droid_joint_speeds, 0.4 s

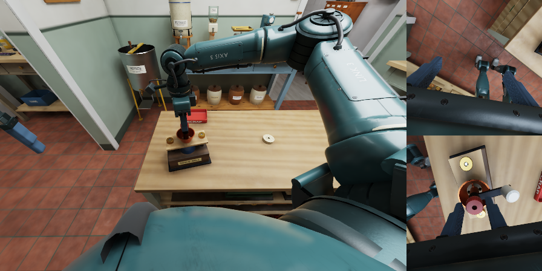R joints 110 29 -109 95 -73 80 -17, 474 -112 211, 0 0 -100, 98 -20 0, 39. L joints 121 60 -104 106 -72 98 -135, 421 292 300, 0 0 -100, 0 -100 0, 110. Torso joints 402. Base. Head -23 46. Camera 104 -31 531, 64 -27 -72, -39 -92 0

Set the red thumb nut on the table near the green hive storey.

[0.11, -0.04, -0.16, 0.00, 0.10, -0.11, 1.46, 1.00, 0.00, 0.00, 0.00, 0.00, 0.00, 0.00, 0.00, 0.00, 0.001, 0.000, 0.000, 0.000, 0.00, 0.00]
